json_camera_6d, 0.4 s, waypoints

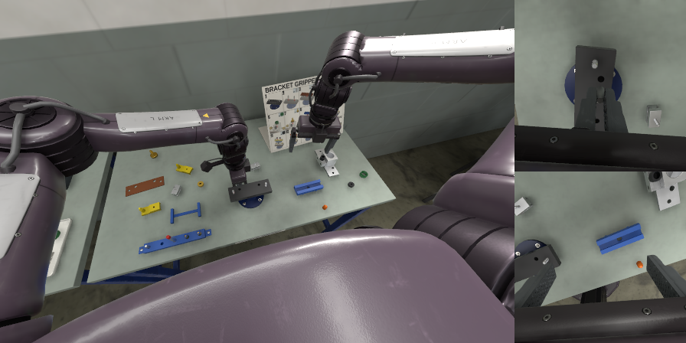R 175 -76 577, 0 54 84, 100 4 -2, 110. L -69 39 637, 0 54 84, -26 -81 52, 9. Base. Camera 677, 0 -54 -84
{"right": {"position": [0.175, -0.076, 0.577], "rotation": [0.040, -0.842, 0.537, 0.999, 0.035, -0.020], "gripper": 0.110}, "left": {"position": [-0.069, 0.039, 0.637], "rotation": [-0.966, 0.215, -0.143, -0.258, -0.813, 0.522], "gripper": 0.009}, "base": [0.000, 0.000, 0.000]}

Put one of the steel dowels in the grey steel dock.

{"right": {"position": [0.173, -0.076, 0.577], "rotation": [0.040, -0.842, 0.538, 0.999, 0.034, -0.020], "gripper": 0.110}, "left": {"position": [-0.067, 0.042, 0.646], "rotation": [-0.967, 0.217, -0.137, -0.256, -0.813, 0.523], "gripper": 0.000}, "base": [0.000, 0.000, 0.000]}
